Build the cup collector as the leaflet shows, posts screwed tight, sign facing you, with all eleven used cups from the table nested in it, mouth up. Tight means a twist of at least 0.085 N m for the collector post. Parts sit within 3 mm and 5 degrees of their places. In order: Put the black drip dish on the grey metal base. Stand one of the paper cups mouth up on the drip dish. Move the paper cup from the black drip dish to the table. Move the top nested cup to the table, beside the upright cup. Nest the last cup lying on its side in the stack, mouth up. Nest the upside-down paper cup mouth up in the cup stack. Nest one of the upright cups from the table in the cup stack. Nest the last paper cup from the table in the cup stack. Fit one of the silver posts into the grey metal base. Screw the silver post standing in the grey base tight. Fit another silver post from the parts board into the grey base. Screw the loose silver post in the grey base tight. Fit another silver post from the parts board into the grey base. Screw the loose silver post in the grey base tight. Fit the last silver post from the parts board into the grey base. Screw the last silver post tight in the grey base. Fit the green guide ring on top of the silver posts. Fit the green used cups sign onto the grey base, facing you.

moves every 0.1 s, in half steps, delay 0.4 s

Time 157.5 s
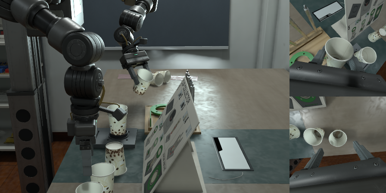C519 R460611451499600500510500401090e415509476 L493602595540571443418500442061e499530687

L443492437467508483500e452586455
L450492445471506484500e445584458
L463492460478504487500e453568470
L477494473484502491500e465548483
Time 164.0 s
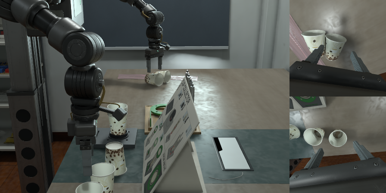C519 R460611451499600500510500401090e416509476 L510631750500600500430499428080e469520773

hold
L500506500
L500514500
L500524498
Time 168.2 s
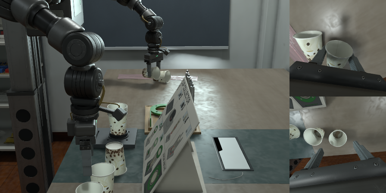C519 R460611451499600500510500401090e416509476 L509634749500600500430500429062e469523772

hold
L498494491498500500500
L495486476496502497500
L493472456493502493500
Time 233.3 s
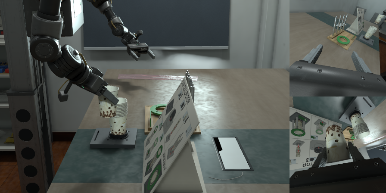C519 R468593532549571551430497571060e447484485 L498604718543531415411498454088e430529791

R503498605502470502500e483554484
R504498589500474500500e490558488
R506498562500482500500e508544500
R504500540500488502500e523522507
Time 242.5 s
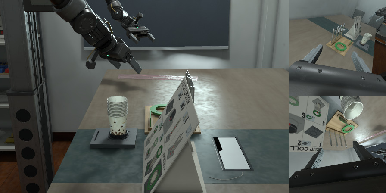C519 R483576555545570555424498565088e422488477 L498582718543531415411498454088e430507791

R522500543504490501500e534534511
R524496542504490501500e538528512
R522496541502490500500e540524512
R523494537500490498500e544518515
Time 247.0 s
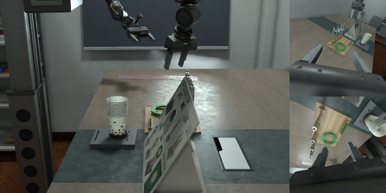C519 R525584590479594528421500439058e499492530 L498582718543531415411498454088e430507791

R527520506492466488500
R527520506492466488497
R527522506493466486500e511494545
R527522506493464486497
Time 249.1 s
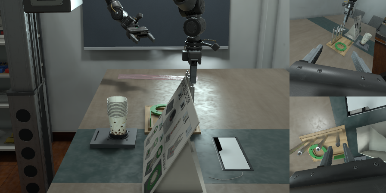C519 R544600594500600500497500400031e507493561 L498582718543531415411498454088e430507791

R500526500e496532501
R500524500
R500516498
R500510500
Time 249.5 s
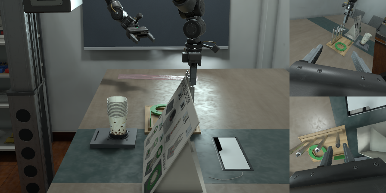C519 R544603594500600500497500400031e507496562 L498582718543531415411498454088e430507791

hold
hold
hold
R500500498500500500469
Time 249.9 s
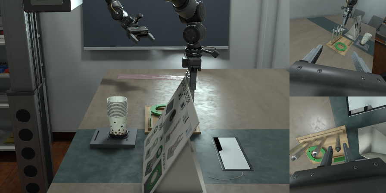C519 R544607594500600500497500400031e507500563 L498582718543531415411498454088e430507791

hold
hold
hold
hold
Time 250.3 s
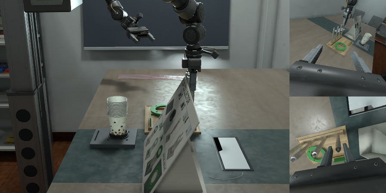C519 R544608594500600500497500400031e507500563 L498582718543531415411498454088e430507791

hold
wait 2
R500494500
R500486500
R500472500
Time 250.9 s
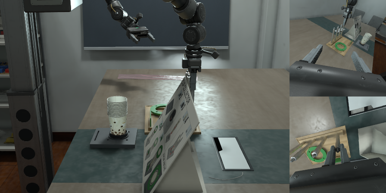C519 R544608594500600500497500400015e507500563 L498582718543531415411498454088e430507791

R500464500
R500458500
R498460500
R500468500
R500478500
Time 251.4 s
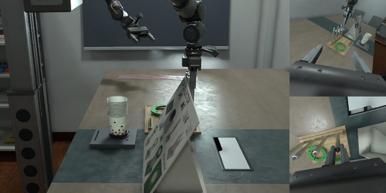C519 R544605594500600500497500400015e507499562 L498582718543531415411498454088e430507791

hold
hold
hold
R492498500500496500500
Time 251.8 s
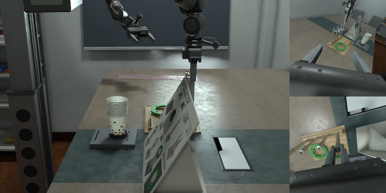C519 R544597594500600500497500400015e507492559 L498582718543531415411498454088e430507791

R482498500500492500500
R465496499500484500500
R449494498500476500500
R435494497500468500500
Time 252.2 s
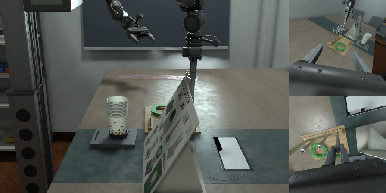C519 R544596594500600500497500400015e507492559 L498582718543531415411498454088e430507791

R427492497500464500500
R425492499500462502500
R423492499500462502500
R423492499500462502500e493500472
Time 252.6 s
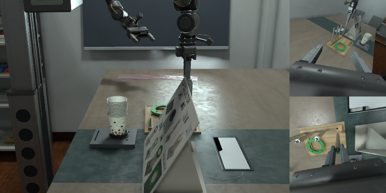C519 R535595594500600500514500401015e506489553 L498582718543531415411498454088e430507791

R423492499502462500500
R423494499502462500500
R423494499500462500500
R423496499500462502500
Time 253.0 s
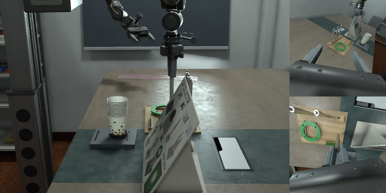C519 R519594594500600499539499408015e505487548 L498582718543531415411498454088e430507791

R425498499500462502500
R423500499500462502500
R423502499500462500500
R423504499500462500500
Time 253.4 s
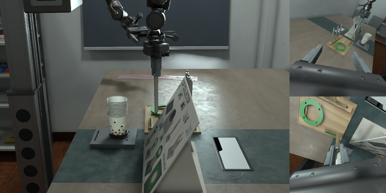C519 R504593593501600500563500422015e504487544 L498582718543531415411498454088e430507791

R423506499500462502500
R423508499500462502500e500534518
R423508497500462500500e499544516
R425510495500462500500e500544522
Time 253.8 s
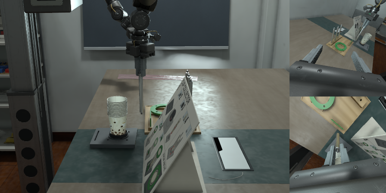C519 R488593593501600500581500442015e505489545 L498582718543531415411498454088e430507791

R429512490500462502500e499540524
R435514479500462502500e497536514
R446516466500462500500
R464514458500466500500
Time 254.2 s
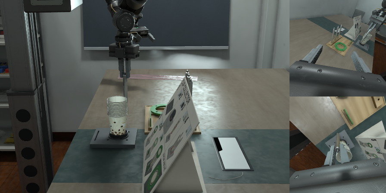C519 R473595593500600500594500465015e505497549 L498582718543531415411498454088e430507791

R479510453500472500500
R490508461500480500500
R497506473500486500500
R500502488
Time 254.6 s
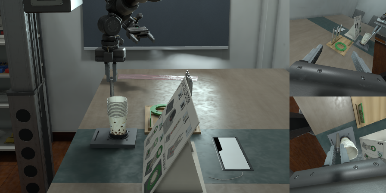C519 R463598588500600500599500488015e504503550 L498582719543531415411498454088e430507791

hold
hold
hold
hold
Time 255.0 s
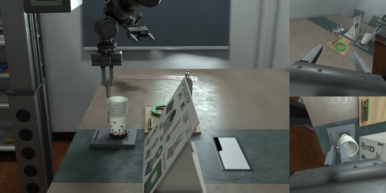C519 R461599581500600500600500502015e501506541 L498582718543531415411498454088e430507791

R498510498
R498520498
R498528500e484532487
R500528502e480540480
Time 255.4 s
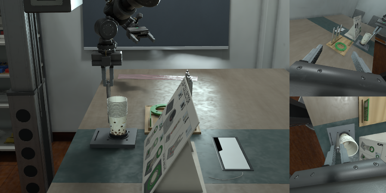C519 R461599581500600500600500502015e500506540 L498582719543531415411498454088e430507791

R500526500e479536481
R500520498
R500512500
R500508500
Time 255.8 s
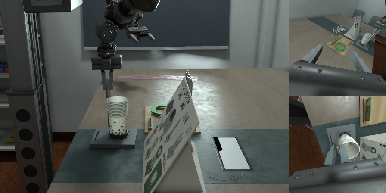C519 R461603581500600500600500502015e499509538 L498582718543531415411498454088e430507791

hold
hold
hold
R500502502
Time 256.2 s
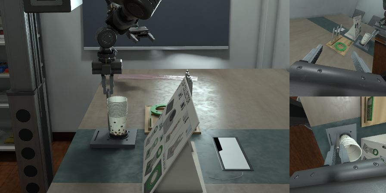C519 R461607581500600500600500502015e496515535 L498582718543531415411498454088e430507791

R500504502500506500500
R500504502500542500500
R500502500500582500500
R500502500500606500500
R500502500500612500500
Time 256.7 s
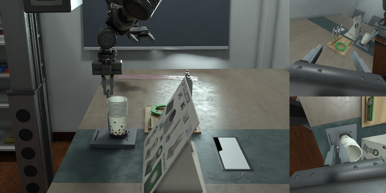C519 R461608581500600500600500501015e496515535 L498582718543531415411498454088e430507791

R498502500500612500500e503498505
R498502500500612500500
R498502500500610500500
R498502500500612500500
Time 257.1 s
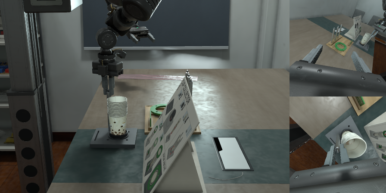C519 R461608581500600500585500448015e495516535 L498582718543531415411498454088e430507791

R498502502500610500500
R498502502500612500500e504498503
R498502502500612500500
R498502502500612500500
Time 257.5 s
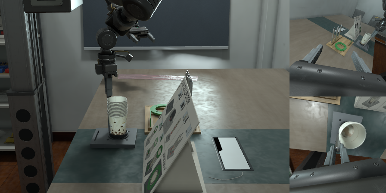C519 R461608581500600500524500403015e496515535 L498582718543531415411498454088e430507791

R497502504500612500500
R497502504502610500500e500500500
R497502504502610500500
R497502504502612500500
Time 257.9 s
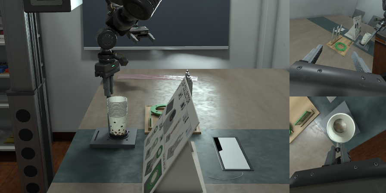C519 R461608581500600500441500419015e496515535 L498582718543531415411498454088e430507791

R499502504502612500500
R499502504502612500500
R499502504502612500500e502496502
R499502504502612500500
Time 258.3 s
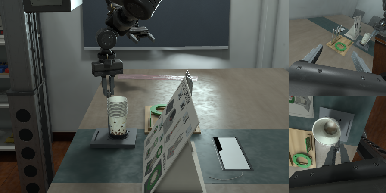C519 R461608581500600500401500483015e496515535 L498582718543531415411498454088e430507791

R499502504502612500500
R501502504502604500515
R501502504502570500509
hold
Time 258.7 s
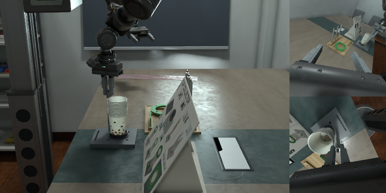C519 R461608581500600500418500557015e496515536 L498582718543531415411498454088e430507791

hold
hold
hold
hold
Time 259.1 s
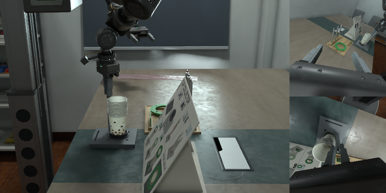C519 R461608581500600500455500589015e496515536 L498582718543531415411498454088e430507791

R500500500500500500500
R498500500500492500500
R498500500500454500500
R500500500500412500500
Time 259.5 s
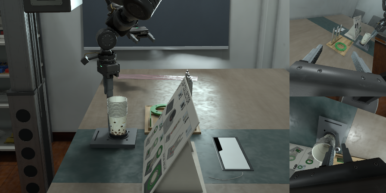C519 R461609581500600500455500589024e496515535 L498582718543531415411498454088e430507791

R500500500500388500500e502498500
R500500500500382500500
R500500500500380500500
R500500500500380500500
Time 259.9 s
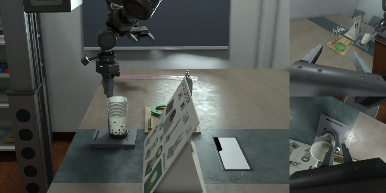C519 R461609581500600500431500572024e496515535 L498582718543531415411498454088e430507791

R500500500500380500500e502500500
R500500498500382500500
R500498500500382500500
R500498500500382500500e502498500
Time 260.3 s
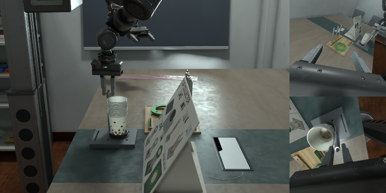C519 R461609581500600500400500507024e496515535 L498582718543531415411498454088e430507791

R498500500500380500500
R500500498500380500500
R500500500502380500500e496500497
R500500500500380500500
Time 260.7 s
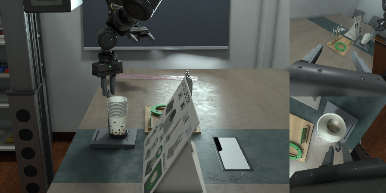C519 R461608581500600500434499424024e496516536 L498582718543531415411498454088e430507791

R500500500500382500500
R500500500500382500500
R500500498500382500500e501498496
R498500498502380500500
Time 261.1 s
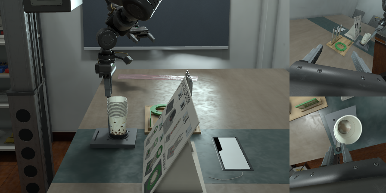C519 R461608581500600500513500401024e496516536 L498582718543531415411498454088e430507791

R500498500502380500500
R500500500500382500500
R500500500500380500500e501500504
R500500500500382500500
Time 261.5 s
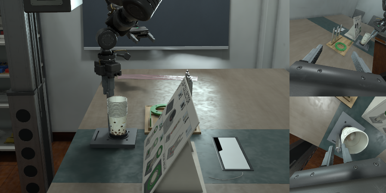C519 R461608581500600500582500443024e496516535 L498582718543531415411498454088e430507791

R500498500500380500500
R500500500500380500500
R500500500500380500500e500498500
R500500500500382500500
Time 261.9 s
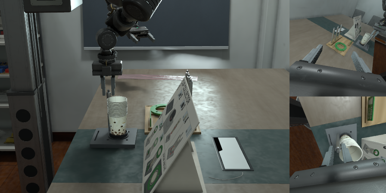C519 R461608581500600500598500522024e495516535 L498582718543531415411498454088e430507791

R500500500500382500500
R500500500500388500500
R500498500500426500500
hold
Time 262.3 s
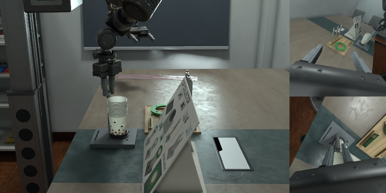C519 R461608581500600500558500582024e495516535 L498582718543531415411498454088e430507791

hold
R500500500500500500476
hold
hold
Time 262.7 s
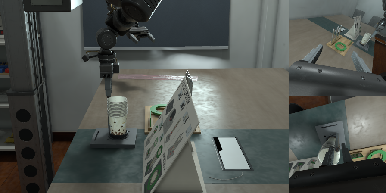C519 R461608581500600500499500600024e495517534 L498582718543531415411498454088e430507791

hold
hold
hold
hold
hold
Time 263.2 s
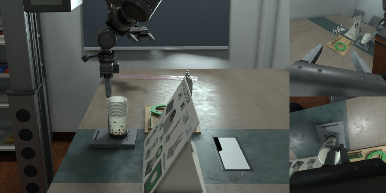C519 R461608581500600500498500600015e495517534 L498582718543531415411498454088e430507791

R500500502500546500500e505496503
R500500502500592500500
R500500502500618500500
R500500502502620500500e500496500
R500500502502618500500
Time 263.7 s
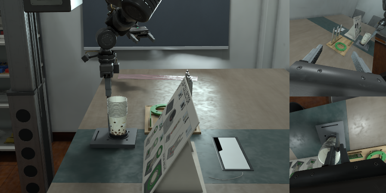C519 R461608581500600500500500600015e495516535 L498582718543531415411498454088e430507791

R500500502500618500500
R500500502500618500500
R500500502500618500500
R500500502500618500500e502498500
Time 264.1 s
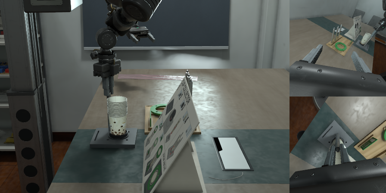C519 R461608581500600500572500569015e495516535 L498582718543531415411498454088e430507791

R500500502500620500500
R500500502500620500500
R500500502500620500500e500500500
R500500502500620500500
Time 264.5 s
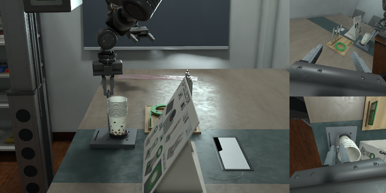C519 R461608581500600499600500494015e495516535 L498582718543531415411498454088e430507791

R500500502500620500500
R500500502500620500500e502498502
R500500502500620500500
R500500502500618500500
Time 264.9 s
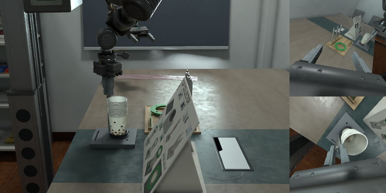C519 R461608581500600500570500429015e495516535 L498582718543531415411498454088e430507791

R500500502500620500500e502498502
R500500502500620500500
R500500502500618500500
R500500502500620500500
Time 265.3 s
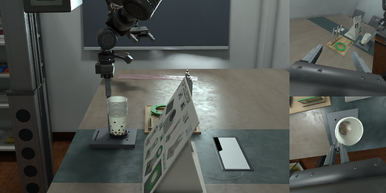C519 R461608581500600500484500401015e495516535 L498582718543531415411498454088e430507791

R500500502500618500500e502498502
R500500502500618500500
R500500502500618500500
R500500502500620500500e502500502
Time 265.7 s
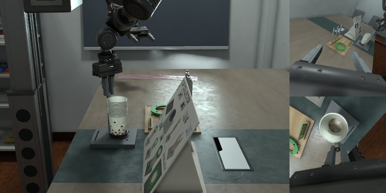C519 R461608581500600500422500437015e496515535 L498582718543531415411498454088e430507791

R500500502500620500500
R500500502500620500500
R500500502500612500514e502500500
R500500502502574500509
